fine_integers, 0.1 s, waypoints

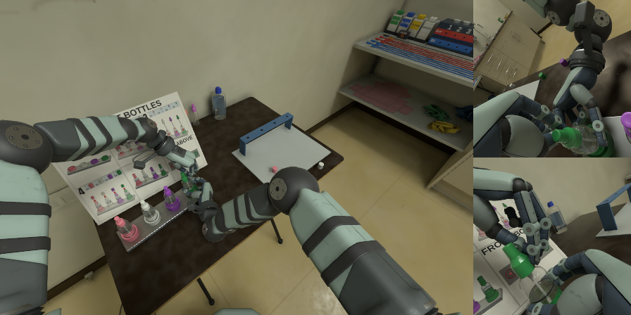R 547 166 53, 47 84 -26, 87 -48 1, 25, tips 14 17 105, 19 55 105, 6 56 105, -8 37 47. L 552 162 104, 0 0 -100, 10 100 0, 0, tips 9 -42 101, 20 -44 105, 2 -45 105, -8 -36 47. Base. Head 0 48. Camera 134 2 660, 67 0 -75, 0 -100 0
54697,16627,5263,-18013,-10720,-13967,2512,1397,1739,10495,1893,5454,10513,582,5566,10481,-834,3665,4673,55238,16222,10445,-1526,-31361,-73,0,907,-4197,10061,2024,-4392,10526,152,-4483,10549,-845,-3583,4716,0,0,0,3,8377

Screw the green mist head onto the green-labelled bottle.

54808,16354,5366,-18159,-10475,-14053,1082,2435,4945,9295,1758,4446,10208,500,4449,10005,-830,3572,4757,55174,16427,10355,-1301,-31367,-79,40,1445,-5437,9443,1705,-3265,10026,406,-3353,9949,-843,-3587,4707,-12,2,0,-68,8339
